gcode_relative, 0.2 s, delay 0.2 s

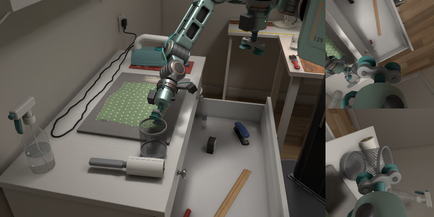R 774 -120 440, 70 59 -40, 30 26 92, 40. L 544 -1 649, 0 0 -100, 0 100 0, 40. Camera 1141 505 943, -45 -71 -54, -85 53 0

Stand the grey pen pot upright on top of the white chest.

T1 G91 G1 X1.2 Y1.4 Z-3.3
